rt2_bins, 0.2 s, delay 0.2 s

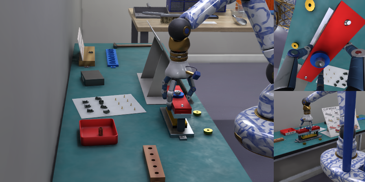R 469 29 86, -3 0 -100, 99 -14 -4, 85, tips 0 -28 150, 50 36 146, -51 36 146. Base. Camera 948 1368 623, -23 -91 -34, -97 23 2

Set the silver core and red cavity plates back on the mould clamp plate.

0 128 128 125 128 128 128 128 128 128 128 128 128 128 128 128 128 128 128 128
